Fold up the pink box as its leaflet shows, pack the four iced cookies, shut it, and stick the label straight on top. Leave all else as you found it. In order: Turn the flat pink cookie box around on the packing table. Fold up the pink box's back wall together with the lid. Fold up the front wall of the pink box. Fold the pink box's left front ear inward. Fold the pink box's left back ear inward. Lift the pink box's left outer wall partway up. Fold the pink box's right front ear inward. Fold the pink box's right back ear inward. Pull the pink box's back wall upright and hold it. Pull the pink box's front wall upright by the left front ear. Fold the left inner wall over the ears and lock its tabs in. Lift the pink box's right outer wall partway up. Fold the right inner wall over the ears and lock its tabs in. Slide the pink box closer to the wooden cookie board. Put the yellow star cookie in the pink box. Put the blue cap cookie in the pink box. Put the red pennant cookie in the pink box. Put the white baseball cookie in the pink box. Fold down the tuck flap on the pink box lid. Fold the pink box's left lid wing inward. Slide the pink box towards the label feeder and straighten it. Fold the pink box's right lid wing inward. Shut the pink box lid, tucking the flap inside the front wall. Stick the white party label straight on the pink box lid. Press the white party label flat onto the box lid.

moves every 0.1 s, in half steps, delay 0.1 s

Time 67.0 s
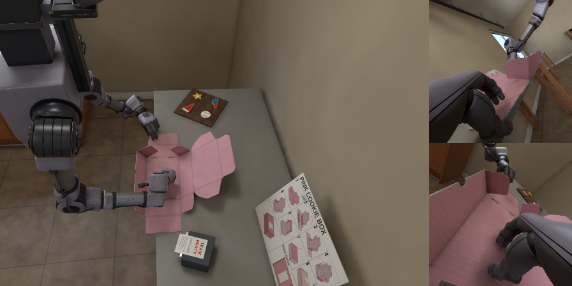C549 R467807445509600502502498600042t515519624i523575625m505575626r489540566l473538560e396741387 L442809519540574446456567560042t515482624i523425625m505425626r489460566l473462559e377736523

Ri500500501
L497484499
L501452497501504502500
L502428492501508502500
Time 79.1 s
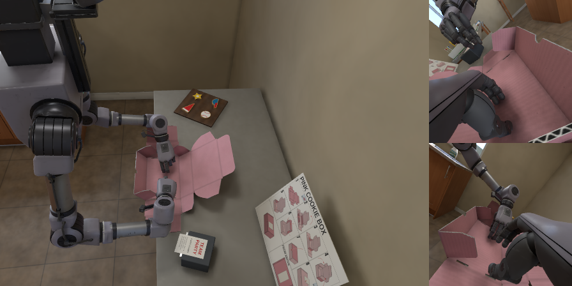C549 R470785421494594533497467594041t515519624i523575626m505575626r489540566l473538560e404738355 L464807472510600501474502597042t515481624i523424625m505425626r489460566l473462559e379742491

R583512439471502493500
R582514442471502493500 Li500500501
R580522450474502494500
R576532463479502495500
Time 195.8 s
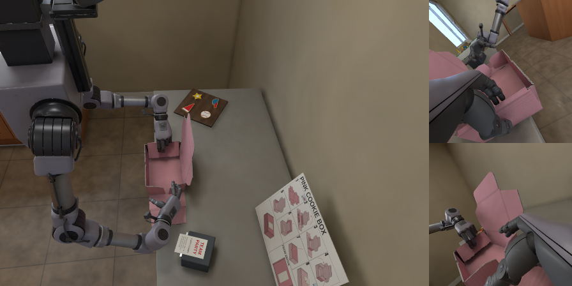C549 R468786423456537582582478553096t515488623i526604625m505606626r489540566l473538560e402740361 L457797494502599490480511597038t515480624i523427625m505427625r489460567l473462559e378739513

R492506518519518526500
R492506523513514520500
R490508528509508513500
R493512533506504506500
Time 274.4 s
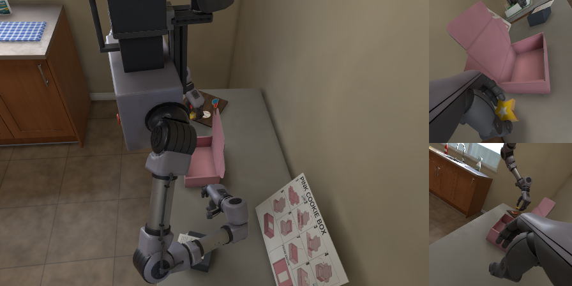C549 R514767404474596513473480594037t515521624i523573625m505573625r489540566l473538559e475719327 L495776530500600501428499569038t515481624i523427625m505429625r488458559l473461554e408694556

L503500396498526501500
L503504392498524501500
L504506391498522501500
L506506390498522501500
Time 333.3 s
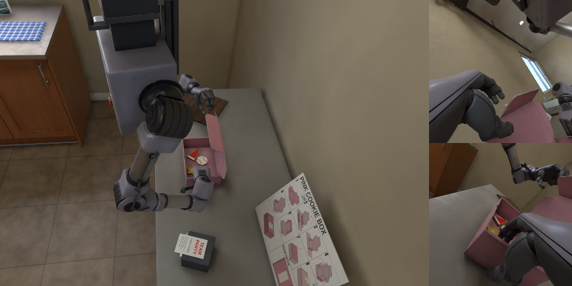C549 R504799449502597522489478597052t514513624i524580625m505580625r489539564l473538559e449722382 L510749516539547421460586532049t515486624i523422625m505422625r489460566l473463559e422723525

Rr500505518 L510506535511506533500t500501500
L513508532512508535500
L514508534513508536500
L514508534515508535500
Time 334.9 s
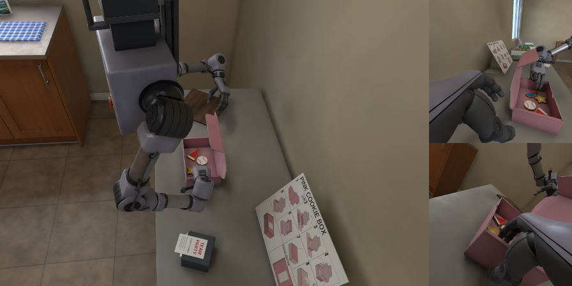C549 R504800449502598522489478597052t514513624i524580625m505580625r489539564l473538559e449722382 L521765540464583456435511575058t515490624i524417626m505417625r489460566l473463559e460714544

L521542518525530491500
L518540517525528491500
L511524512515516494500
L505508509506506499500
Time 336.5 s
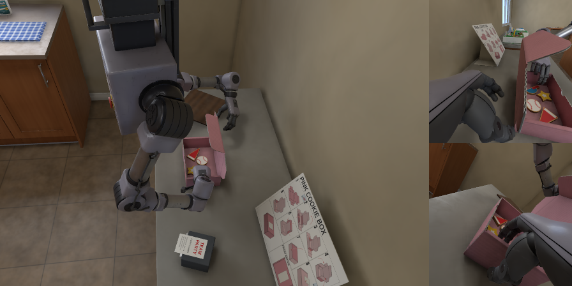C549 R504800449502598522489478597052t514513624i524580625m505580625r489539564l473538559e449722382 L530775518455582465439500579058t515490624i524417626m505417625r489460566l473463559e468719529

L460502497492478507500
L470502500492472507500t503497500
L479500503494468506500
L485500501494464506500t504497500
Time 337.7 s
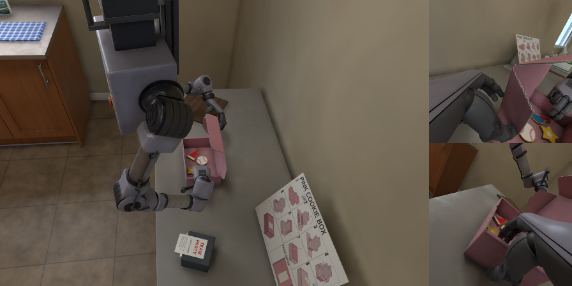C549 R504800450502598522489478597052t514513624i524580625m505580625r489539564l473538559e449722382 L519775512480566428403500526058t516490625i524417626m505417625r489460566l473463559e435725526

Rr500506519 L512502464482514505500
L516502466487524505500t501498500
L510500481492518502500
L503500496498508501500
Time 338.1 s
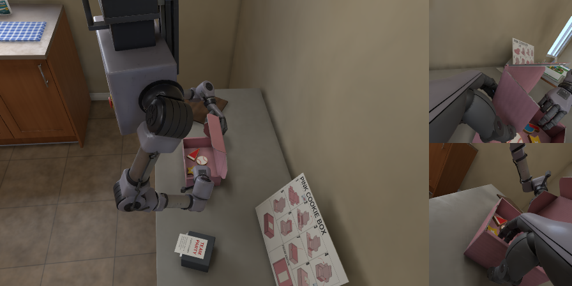C549 R504800449502598522489478597052t514513624i524580625m505580625r489539564l473538559e449722382 L520775504473555421406500533059t517490625i524417626m505417625r489460566l473463559e443726522

Lt500497500
hold
L500498504500498500500t499499500i500501500m500502500
L502492504500492500500t499500500i500505500m500505500
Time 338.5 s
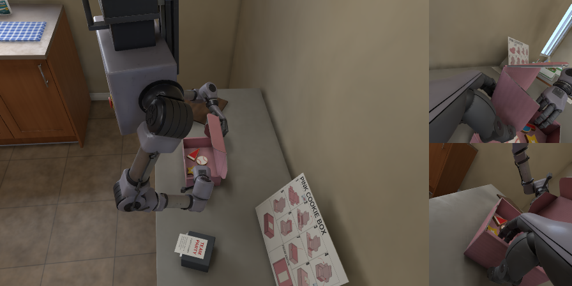C549 R504800449502598522489478597052t514513624i524580625m505580625r489539564l473538559e449722382 L520775503469554422407500536059t516490625i524417626m505417625r489460566l473463559e445726522

L502486504498488501500
L501484502496486502500t500500499i500505500m500505500
L501484502496484500500t501500500i500505500m500505500
Rr500505518 L501484502497484499500i499505500m500505500
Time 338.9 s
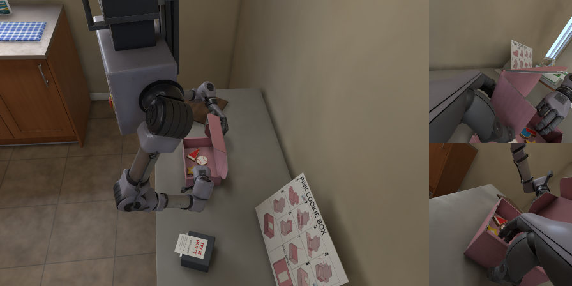C549 R504800449502598522489478597052t514513624i524580625m505580625r489539564l473538559e449722382 L521773502475553419404500529056t514492624i523422626m505422625r489460566l473463559e441727521

L501484502498484501500i499506500m500505500
L501484502496486502500i499506500m500505500
L501484502496486500500t501498500i499506500m500505500
L501484502496484500500i500500499m500505500
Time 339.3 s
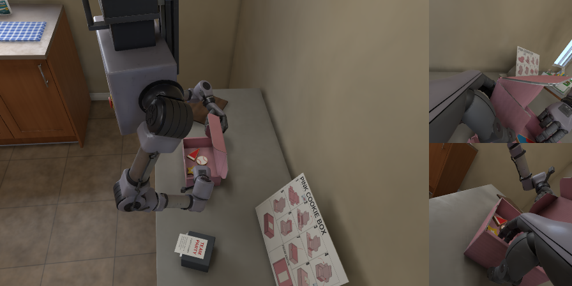C549 R504800449502598522489478597052t514513624i524580625m505580625r489539564l473538559e449722382 L522769502484551415402500519051t514494624i523428626m505428625r489460566l473463559e436727520

L499484503498484501500m500505500
L501484502498486501500i500498500m500505500
L501484502496486502500m500505500
L501482502496484500500t502489500i500503500m500503499
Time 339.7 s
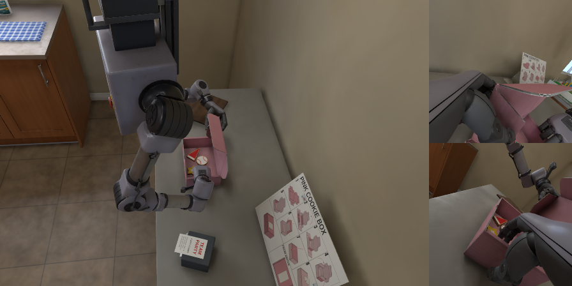C549 R504800449502598522489478597052t514513624i524580625m505580625r489539564l473538559e449722382 L523766501493549413400500508048t514494624i523428625m505434625r489460566l473463559e430726519

L501482502496486500500r500500498l500500499
L501490502498492501500t501488500i500504499m500503499
L500496504500496500500i500504500m500506499r500500498l500499499
Li500504500m500507499l500499499
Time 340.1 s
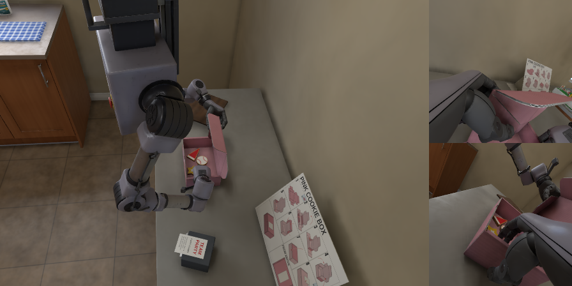C549 R504800449502598522489478597052t514513624i524580625m505580625r489539564l473538559e449722382 L523763501501547412400500499038t514487624i522431625m505436625r489460565l473463558e426726517

Lt501493500i500505500m500508498r500500499
Lt501490499i500505499m500508497r500500499l500500499
Lt501488498i500505499m500508497r500500498l500500498
Lt500488498i500505499m500509497r500500497
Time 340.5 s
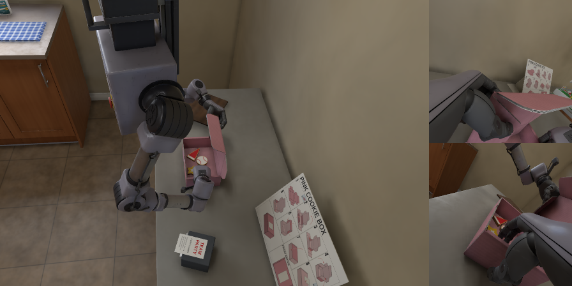C549 R504800449502598522489478597052t514513624i524580625m505580625r489539564l473538559e449722382 L523763501502547412400500498029t515483624i522437625m505440625r489460563l473462557e426726517

Lt500490498i500505499m500510497l500500498
Lt500491499i500505499m500510497r500499498l500499498
Lt501490498i500505499m500510496r500499498
Lt501489498i500505499m500510496r500499498l500499498
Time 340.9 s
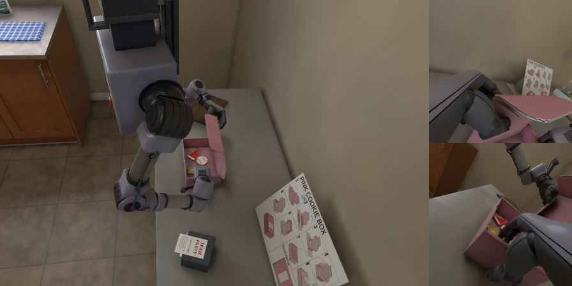C549 R504800449502598522489478597052t514513624i524580625m505580625r489539564l473538559e449722382 L523763501502547412400500498016t514475623i521443623m505445625r489459560l473462555e426726517

Lt501489497i500505499m500511495
Lt501489497i500505499m500511495
Lt500490497i500505499m500511495
Rt501498500i500502500m500502500 Lt501488497i499506499m500513495l500500501
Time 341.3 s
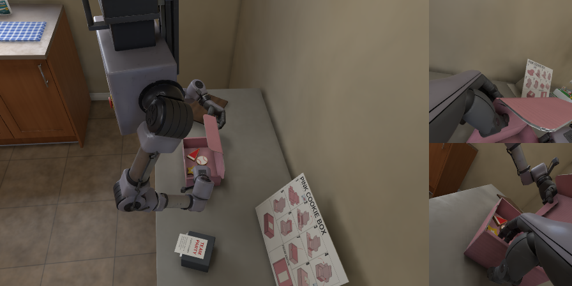C549 R504800449502598522489478597052t514513624i524580625m505580625r489539564l473538559e449722382 L524763500502547412400500498005t515469622i521448623m505450624r488458558l472461553e426726517

R492532507t501497500i500503500m500503500 L498504505t501485496i499507498m500514494r500500501
R494530506t500497500 L498508505t501482495i499508498m500514493
R494528506 L496512505t501479493i499508497m500515492
R494524506 L496514505t501478493i499508497m500515492
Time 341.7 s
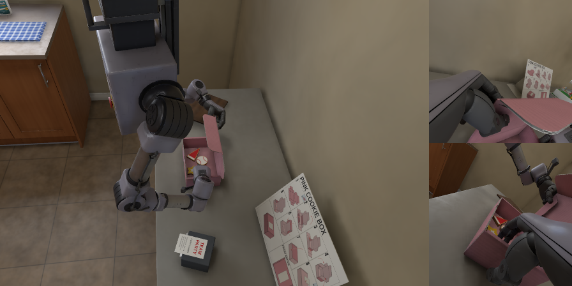C549 R504799449502598522489478597057t515511624i524583625m505583625r489539564l473538559e449722382 L524763501502546411400500498003t515470623i521451623m505452625r488458559l472461554e426726517

R495512498 Lt501477492i499509496m500516491
R494496494 L495514503t500475491
R496470493498498508500r500505514
R496442497r500504507 Lt503472489i499510495m500515491r500500499
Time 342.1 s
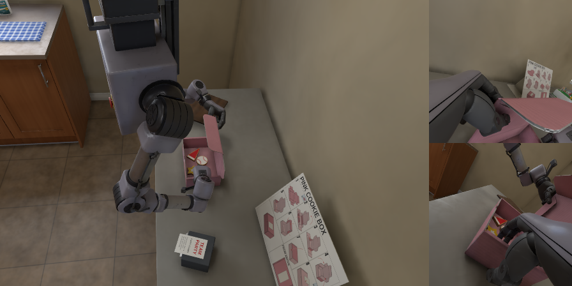C549 R504798448501598521489479597058t515510624i524583625m505583625r489540574l473538559e448722380 L524763501502546411400501498003t516470623i521452623m505453625r488458559l472461554e427726517

R502420487497500504500r500499494
R506420474495500503500r500497487 Lt502471488i499511495m500516490l500500499
R514438451489502501500r500497487 Lt502470487i499512494m500517489
R522462427486504499500
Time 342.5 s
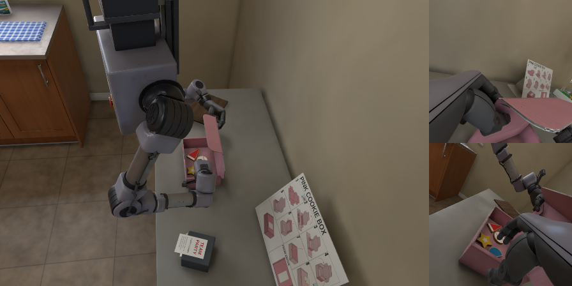C549 R505783445498598519490481598058t515510624i524583625m505583625r489542574l473538559e446720374 L524763501502546411400501498002t516469623i521452624m505452626r488458558l472461554e427726517

R528480412484504500500 Lt502468486i499513493m500518488r500499499
R531488410483504502500
R540490423483508507500 Lt502466485i499514493m500519488l500500499
R549492444488510511500
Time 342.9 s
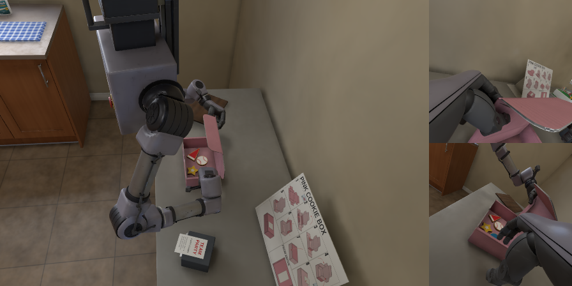C549 R511777427499600508493492599058t515510624i524583625m505583625r489540566l473538559e455715354 L524763501502546411400501498002t516469623i521452623m505452625r488458558l472461553e427726517

R559494466493512517500 Lt503464483i499515492m500520487r500500499
R568496483496514522500
R575498500497518529500 Lt503463482i499516491m500521486
R578500510498518530500
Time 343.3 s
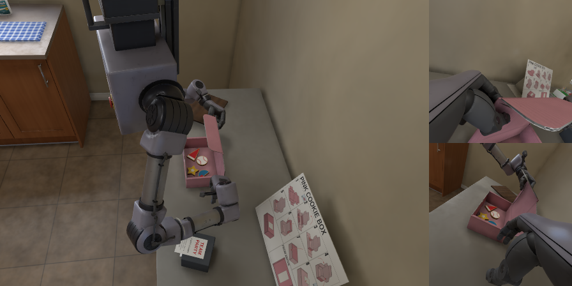C549 R523775418486599502502498600058t515510624i524583625m505583625r489540566l473538559e470715346 L524763501502546411400501498002t516469623i521452624m505452626r488457557l472461552e427726517

R575500516503518530500 Lt503461481i499517491m500522485l500499499
R567500523504518528500
R551502531502516524500
R536502542503516521500
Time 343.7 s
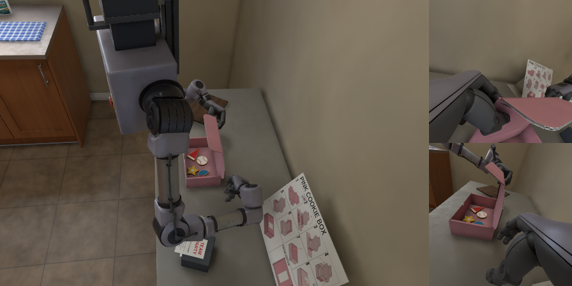C549 R538775421465593507516499599058t515510624i524583625m505583625r489540566l473538559e486721355 L524763501502546411400501498002t516468623i521452624m505452626r488457557l472460551e427726517

R519502551502514517500
R506502558503512514500
R500502564502512512500
R499502564502512512500
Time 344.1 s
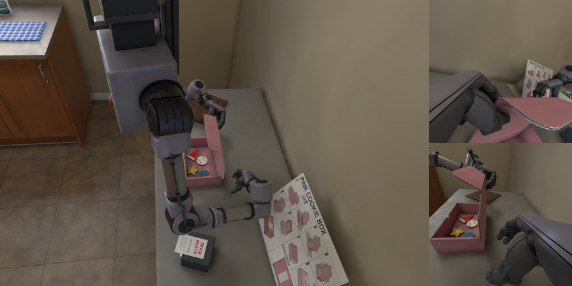C549 R543775432453587513527500596058t515510624i524583625m505583625r489540566l473538559e493725366 L524763501502546411400501498002t516468624i521452624m505452626r488457557l472460551e427726517

R497502565504510512500
R497502561503510510500
R497502536503506505500
R498500513
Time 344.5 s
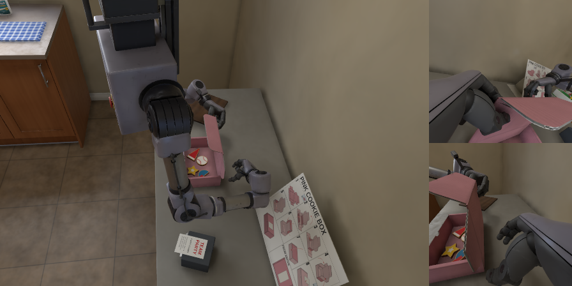C549 R543775446447583519534500594058t515510624i524583625m505583625r489540566l473538559e493728378 L524763501502546411400501498002t516468624i521452624m505452626r488457557l472460551e427726517

R497500499500502500500
hold
R497502499500500500500
R495500498
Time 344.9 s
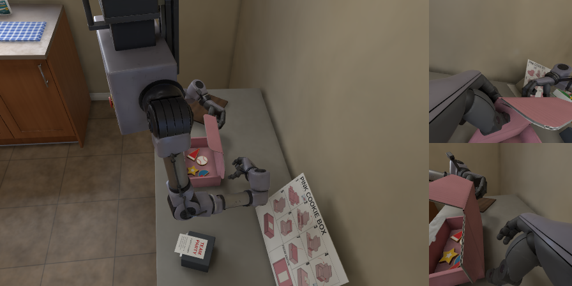C549 R543775448446582520536500593058t515510624i524583625m505583625r489540566l473538559e493728379 L524763501502546411400501498002t516468624i521452624m505452626r488457557l472460551e427726517

R478500496501502502500
R456502494502504504500
R446502493503512505500
R451502494502518508500
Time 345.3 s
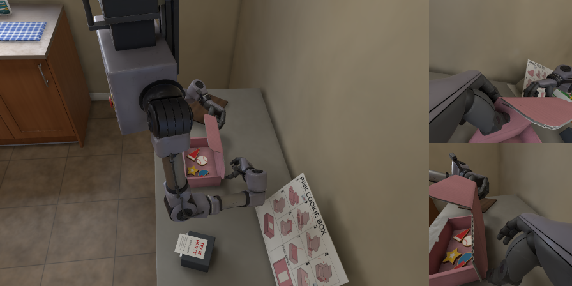C549 R538775448446581521537500593058t515510624i524583625m505583625r489540566l473538559e488728377 L524763501502546411400501498002t516468624i521451624m505452626r488457557l472460551e427726517

R463502495505524509500t501500500
R474502498505530509500
R482502496505534509500t502500500
R486502499506534506500
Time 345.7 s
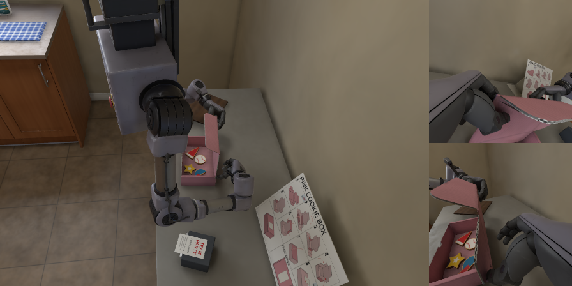C549 R530775447447577535555500584058t514510624i524583625m505583625r489540566l473538559e475726371 L524763501502546411400501498002t516468623i521451624m505452626r488457557l472460551e427726517

R488504499506534506500 Lt502462481i499518490m500523484r500500499
R488504502507534508500t503500500
R488502502508534507500
R488502504508534507500
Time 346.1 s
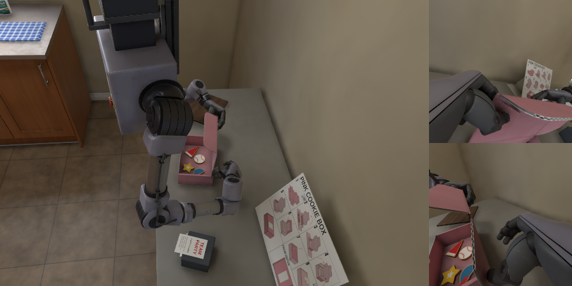C549 R529775447452573549572500570058t514511624i524583625m505583625r489540566l473538559e467725369 L524763501502546411400501498002t516468623i521451624m505452626r488457556l472460551e427726517

R489504508511532508500t502499500
R489504513514528508500
R489504526516516512500t502498500 Lt503463481i498519489m500524482
R493504538518500513500
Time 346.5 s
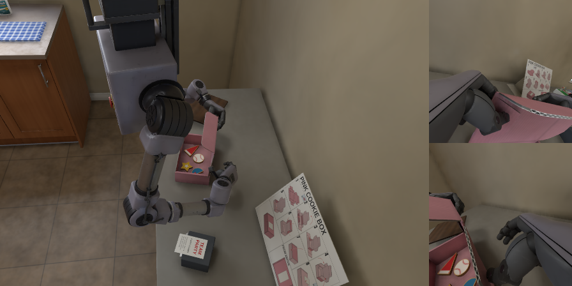C549 R527775450462565566586500550057t515512624i524583625m505583625r489540566l473538559e457723372 L524763501502546411400500498002t516467623i521451624m505451626r488457556l472460551e427726517

R499504544516484509500t502497500 Lt505462480i499518490m500523484
R501504540513476507500t501497501
R500502525507482505500t501496501
Rt501501501
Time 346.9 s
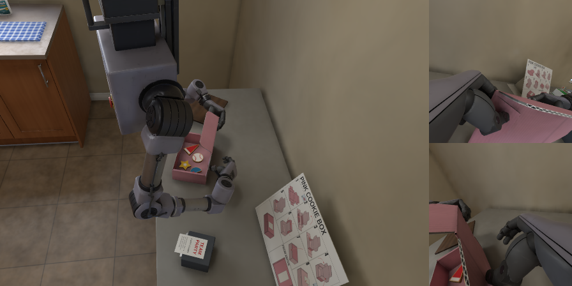C549 R527775458451556567581500559062t515507624i524583625m505583625r489540566l473538559e463726378 L524763501502546411400500498001t516466623i521450624m505451627r488457556l472460551e427726517

Rt502505500
Rt502507500 Lt504464482i498520489m500524483
Rt502508500
R498500501t500501500i500498500m500499500
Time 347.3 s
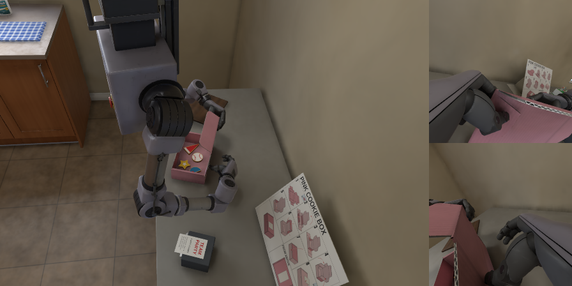C549 R526775459448554567579500561060t516509625i524583625m505583625r489540566l473538559e465727379 L524763501502546411400501498001t516466623i521449624m505450627r488457556l472460551e427726517

R500494500500506500500t499501500i499495500m500495500
R500486500501512502500t499504500
R498484501503516501500i500495500m500495500
R501484502503516501500t500504500i500495500m500495500
